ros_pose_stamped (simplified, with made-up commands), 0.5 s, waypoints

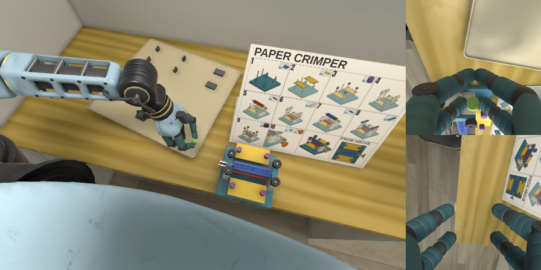R 323 -342 305, 0 0 -100, 97 24 0, 40, tips 19 -28 131, 19 28 131, -19 28 131, -19 -28 132. L 320 141 103, 3 -36 -93, 100 8 0, 0, tips 19 8 131, 19 -5 131, -19 -14 131, -19 13 131. Base. Head 19 63. Camera 112 20 598, 43 15 -89, 33 -94 0
right_pose: {position: {x: 0.3227, y: -0.3418, z: 0.3054}, orientation: {x: 0.616, y: 0.788, z: -0.002, w: 0.000}}
right_gripper: {position: 0.0397}
right_thumb: {thumb_x: 0.0186, thumb_y: -0.0282, thumb_z: 0.1311}
right_index: {index_x: 0.0186, index_y: 0.0278, index_z: 0.1311}
right_middle: {middle_x: -0.0186, middle_y: 0.0278, middle_z: 0.1314}
right_ring: {ring_x: -0.0186, ring_y: -0.0284, ring_z: 0.1316}
left_pose: {position: {x: 0.3204, y: 0.1405, z: 0.1032}, orientation: {x: 0.668, y: 0.721, z: -0.123, w: 0.134}}
left_gripper: {position: 0.0000}
left_thumb: {thumb_x: 0.0189, thumb_y: 0.0078, thumb_z: 0.1309}
left_index: {index_x: 0.0186, index_y: -0.0048, index_z: 0.1315}
left_middle: {middle_x: -0.0186, middle_y: -0.0142, middle_z: 0.1306}
left_ring: {ring_x: -0.0186, ring_y: 0.0132, ring_z: 0.1309}
base: {forward: 0.0000, left: 0.0000, turn_left: 0.000}
head: {pan: 0.336, tilt: 1.101}

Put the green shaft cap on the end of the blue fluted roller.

right_pose: {position: {x: 0.3227, y: -0.3418, z: 0.3055}, orientation: {x: 0.616, y: 0.788, z: -0.001, w: 0.001}}
right_gripper: {position: 0.0396}
right_index: {index_x: 0.0186, index_y: 0.0279, index_z: 0.1310}
right_middle: {middle_x: -0.0186, middle_y: 0.0279, middle_z: 0.1313}
right_ring: {ring_x: -0.0186, ring_y: -0.0285, ring_z: 0.1316}
left_pose: {position: {x: 0.2959, y: 0.0783, z: 0.0880}, orientation: {x: 0.635, y: 0.694, z: -0.229, w: 0.250}}
left_thumb: {thumb_x: 0.0189, thumb_y: 0.0049, thumb_z: 0.1297}
left_index: {index_x: 0.0186, index_y: -0.0008, index_z: 0.1294}
left_middle: {middle_x: -0.0186, middle_y: -0.0104, middle_z: 0.1292}
left_ring: {ring_x: -0.0186, ring_y: 0.0091, ring_z: 0.1293}
base: {forward: 0.0000, left: 0.0001, turn_left: 0.000}
